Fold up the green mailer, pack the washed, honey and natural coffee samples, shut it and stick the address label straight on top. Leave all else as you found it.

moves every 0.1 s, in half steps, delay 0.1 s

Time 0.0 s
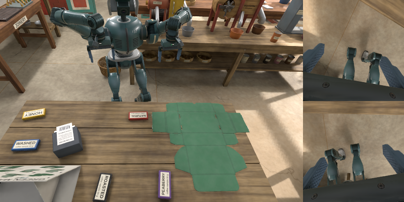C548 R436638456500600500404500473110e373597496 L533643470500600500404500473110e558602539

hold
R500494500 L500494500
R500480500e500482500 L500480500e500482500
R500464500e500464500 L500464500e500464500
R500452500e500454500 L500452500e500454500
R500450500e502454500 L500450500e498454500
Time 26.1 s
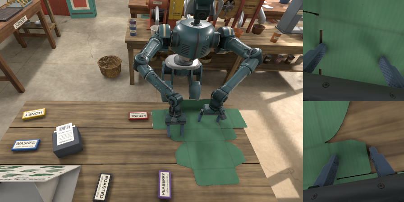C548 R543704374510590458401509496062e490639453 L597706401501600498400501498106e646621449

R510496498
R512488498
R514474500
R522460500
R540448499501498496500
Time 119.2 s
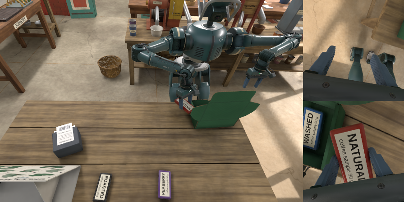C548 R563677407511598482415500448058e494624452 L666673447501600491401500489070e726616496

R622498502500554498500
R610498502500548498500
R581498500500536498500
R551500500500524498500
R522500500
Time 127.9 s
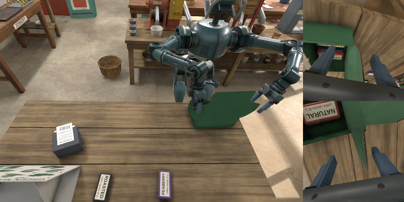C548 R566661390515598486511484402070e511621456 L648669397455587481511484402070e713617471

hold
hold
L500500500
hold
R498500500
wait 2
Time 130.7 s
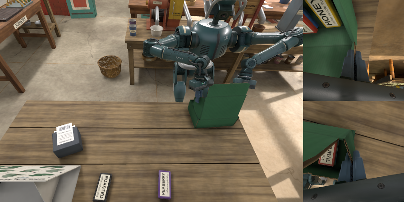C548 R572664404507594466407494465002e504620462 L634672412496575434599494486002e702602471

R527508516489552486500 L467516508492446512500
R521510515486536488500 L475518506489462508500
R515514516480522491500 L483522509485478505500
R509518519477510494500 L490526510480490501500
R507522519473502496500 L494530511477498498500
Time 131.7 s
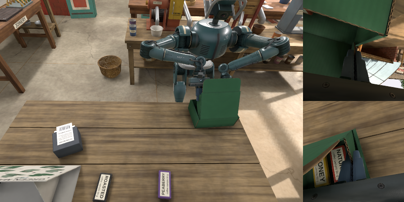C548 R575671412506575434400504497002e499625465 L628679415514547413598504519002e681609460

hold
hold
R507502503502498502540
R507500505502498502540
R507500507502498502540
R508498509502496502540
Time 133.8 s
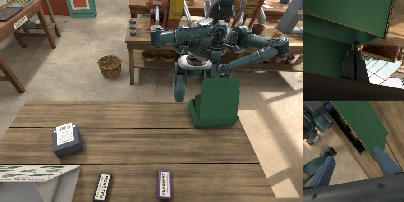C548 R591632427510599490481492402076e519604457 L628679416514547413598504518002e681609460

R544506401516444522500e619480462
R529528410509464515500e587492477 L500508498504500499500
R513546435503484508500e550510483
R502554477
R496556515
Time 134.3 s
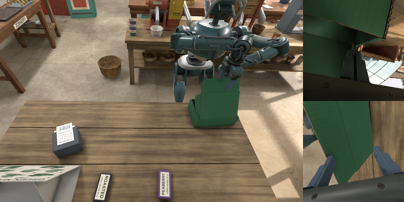C548 R598640410500600501510501401076e538604450 L628679416514546412598505518002e681609460

R494558536
R494564536
R496574523
R498578511
R499576492e491528493
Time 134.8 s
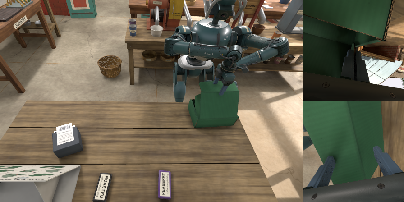C548 R598655417500600501510501400076e530611449 L628679416514546412598505518002e681609460

R500568478e501524492
R501550467
R500546464
R501540469
hold
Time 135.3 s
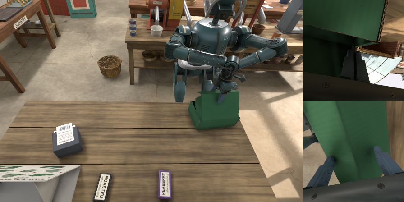C548 R597662413500600504511504401078e532615448 L629680415517544412598500519002e678610459

hold
hold
hold
L500500500500500500500
hold
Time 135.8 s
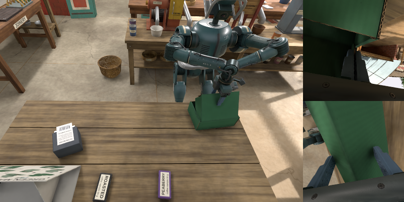C548 R598666412500600501510501400077e532616447 L629680415516547413598502519002e680609459

hold
R499502496498500500500
hold
R497502496498498500481 L500500500500500500522
R497502494
R497502492498496500500
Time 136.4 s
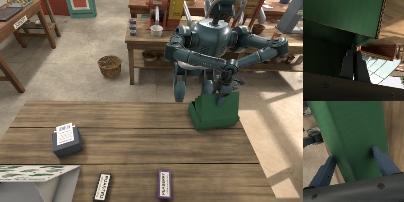C548 R598666411500600500511500401065e532616447 L629680415516547413598502519013e680609459

R497502496500494500500
R497502496500494500500 L495502509501502504500
R497502494500496500500 L490504526503502504500
R499502494500496500500 L495506541502502502500
L504504548
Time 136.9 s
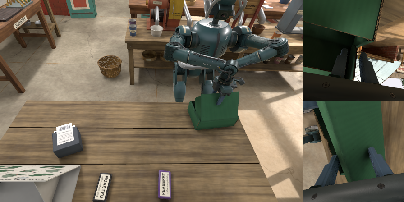C548 R597666410500600500515500401058e532616447 L627680420514548413598503518024e680610459

L533498541e522488508
L553492525e541480517
L538494510
hold
hold
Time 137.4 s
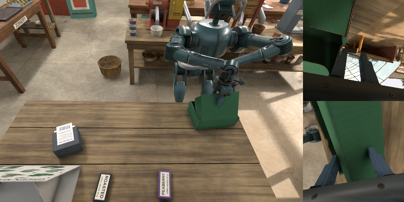C548 R597666410500600500516500401058e532616447 L635679426514548413598503518024e685607461

R500500498500500500500 L500500500
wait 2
R500502500
hold
R498504502498500500500 L518494497
R499514508489500498500 L576472491
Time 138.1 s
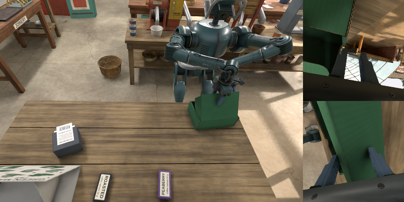C548 R597666410500600500516500401058e532616447 L635679426514548413598503518024e687607462

R496526515479500497500 L618454488500502502500e633454581
R496542523471500497500 L600460491
R494552527467500495500 L554476495
R496556525469500495500 L519492495
R497552519473500494500
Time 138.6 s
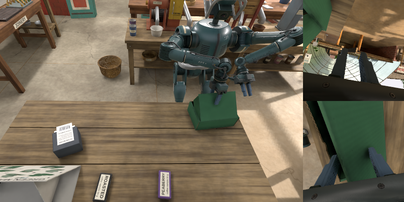C548 R597674415503597477515477404059e522618450 L655671424513548413599504517024e709600476

R498542514479500495500
R498532511485498496500
R499520504
R500510502500500500500 L500500500
R500506502
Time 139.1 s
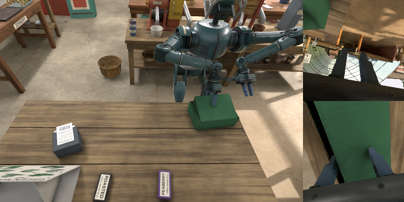C548 R596680417506592462515461409059e519621451 L655671424513548413598504517024e709600476

hold
R500506502502500502537
R499508506
R497508509502500500500
R496508513e494498503
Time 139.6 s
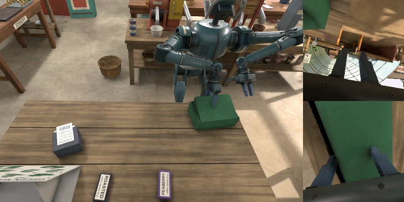C548 R596681418505592462515462409077e519621451 L656671424513548413598504517024e709600476

R497508517502502500500e496494503
R497506519500502500500
R497512519500502500500
R495528517
R496540515
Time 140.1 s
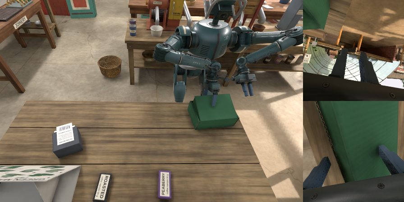C548 R595683422506592462513461409096e518621452 L656671424513548413598504517024e709600476

R496540511
R497534509
R499530506
R499524506
R499516504
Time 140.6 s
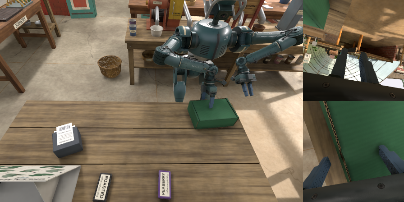C548 R595691424506592461513461409097e518625451 L655671424513548413598504517024e709600476

hold
hold
R499498504506500501460 L500502500500500500476
R497480505506500501460
R487458504504498499460 L500500500
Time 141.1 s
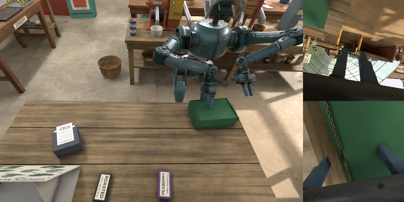C548 R595690424506592461513461409087e518624451 L656671424513548413598504517014e709601476

R470444503498498498460
R436460507491496495462
R404484510486494492500e392506579
R384498512484492491500e374522609
R378498513484492491500
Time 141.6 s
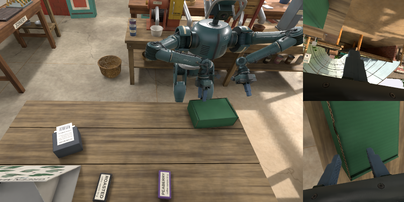C548 R579682426511589456515454412042e496624468 L656671424513548413598504517000e709600476

R376500513484492491500
R374500513482492491500
R375502515482492491500
R375500515482492491500
R372500514482492491500e487546677
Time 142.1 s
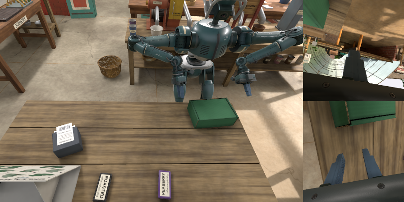C548 R547682429523579444516440422036e476637513 L656671424513548413598504517000e709600476

R372500514482492491500e508542655
R374500513482492491500e520534629
R375498515482492491500e526528603
R375500515482490491500e527536575
R377500515482490491500e525544553
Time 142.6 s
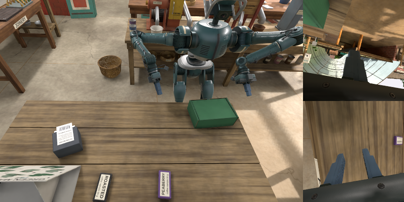C548 R514681433534567434515427434036e480646545 L656671424513548413598504517000e709600476

R377500515482490491500e519544529
R379500514482490491500e514544510
R377500515482490491500e509544492
R379498514484492491500
R383498516484492491500
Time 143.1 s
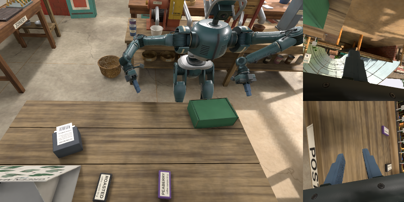C548 R481681437546551428513416448036e483657546 L656671424513548413598504517000e709600476

R395498514485492492500
R420500509489494496500
R448500505493498497500
R474500502
hold
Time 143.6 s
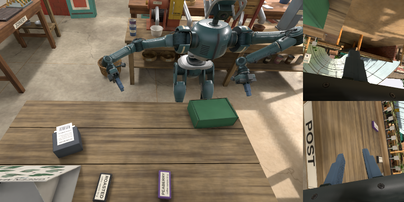C548 R460680440552541425510410458036e481658538 L656671424513548413598504517000e709600476

hold
hold
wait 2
B500498500
B501495501
B501492502
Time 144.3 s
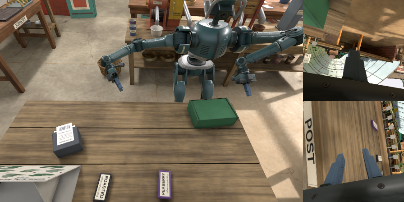C548 R460680440552541425510410458036e480658537 L655671424513548413598504517000e708600476

B502489503
B502485504
B503481505
B503478505
B504476506
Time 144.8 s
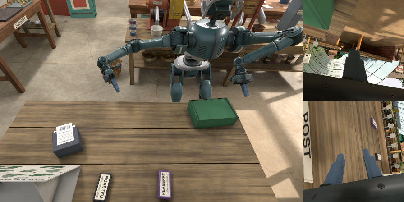C548 R454680436553541426511410458036e472658533 L649671423514548414598504518000e701600475

B504473507
B505471507
B505468508
B505466508
B505464509
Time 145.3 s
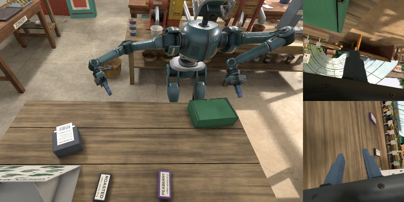C548 R442680428555541427512410458036e457658525 L638671420516548414598504521000e687600474

B506463509
B506462510
B506461510
B506460510
R500500500 B506459510
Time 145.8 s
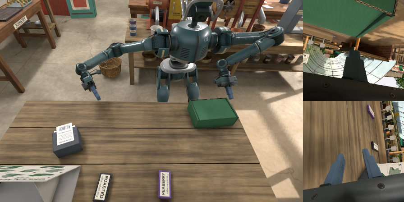C548 R426680417557541429513410458036e438658515 L622671416519548415597504524000e670600471

B506459510
B506460510
B506460510
B506461509
B506462509
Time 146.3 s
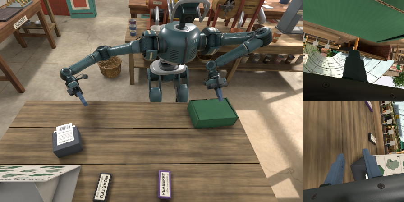C548 R410680405560541431515410459036e418658503 L606671411523548415596504528000e651600468

B506464509
B506465509
B505467508
B505469507
B504472507
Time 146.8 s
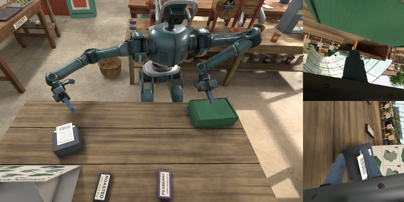C548 R396680393562541433516410459036e402658492 L592671406525548416595504531000e636600464

B504475507
B503478506
B503480505
B503483504
B502487503
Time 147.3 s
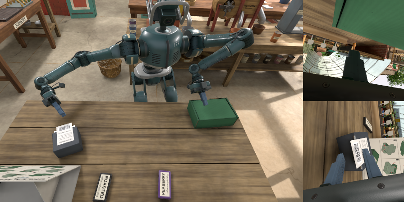C548 R387680386564541435517410460036e391658485 L583671402527548417594504533000e626600462

B501490502
B501494501
B501497501
hold
hold
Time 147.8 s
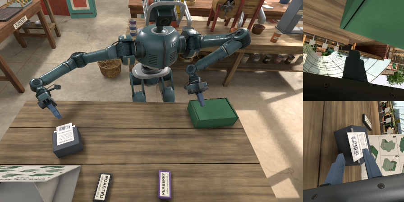C548 R385680383564541435517410460036e389658483 L580671401528548417594504533000e624600461

hold
hold
R508510486
R516520473
R523524466500498500500e502510473
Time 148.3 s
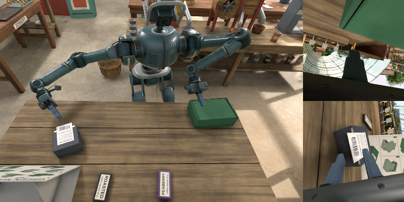C548 R386682381564541435517410460036e389658482 L580671401528548417594504533000e624600461

R525524467e506518473
R524520472e505514479
R521514478e502506487
R512508488
hold
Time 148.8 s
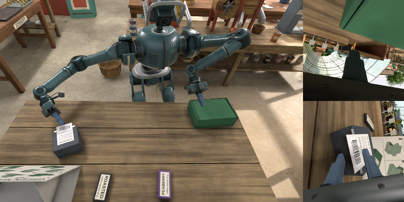C548 R392687374565541436517410460036e390661477 L580671401528548417594504533000e624600461

R500500500
hold
hold
hold
R500500500500500500464
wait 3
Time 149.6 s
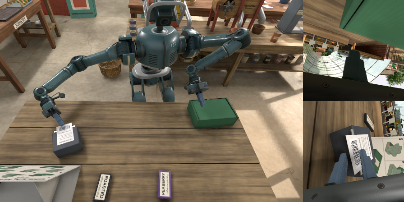C548 R392687374564541436517410460016e390661477 L580671401528548417594504533000e624600461

hold
hold
hold
hold
R498512502 L501502494504502501500e512506510
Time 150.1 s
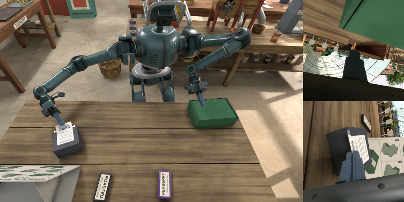C548 R392684374565539435517409462001e390661477 L580671401528548417594504533000e624600461

R500502500 L507504483513504506500e531514525
R501488496 L520506464528510511500e553524548
R503472493506500501500 L533510446546516519500e561532559
R504454487 L540508436557522523500e548538545
R507452483 L539504432557524525500e529544513
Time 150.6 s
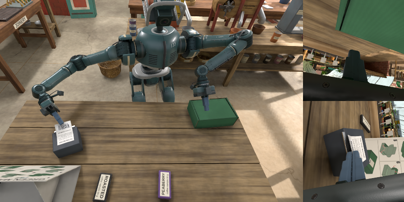C548 R392679372565541436517410460000e389659476 L587673391513574434596506526000e635607471

R508454485 L538504437555524525500e507542483
R509456484 L537506443551522524500e487534460
R514460485 L534504448546520521500
R528466485500502498500 L529500455541518517500
R559478490498504498500 L522500464533514515500
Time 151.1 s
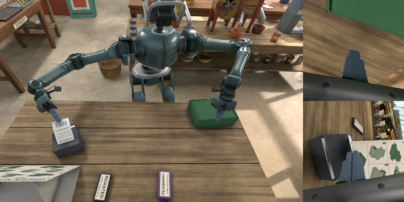C548 R396668368564541436517410459000e388655474 L596674376487595473598517513000e631616461

R590492493498504498500 L516500477522510510500
R612496493496506501500 L508500488511504504500
R625498493496506501500
R627498495496506499500
R627498493498506498500
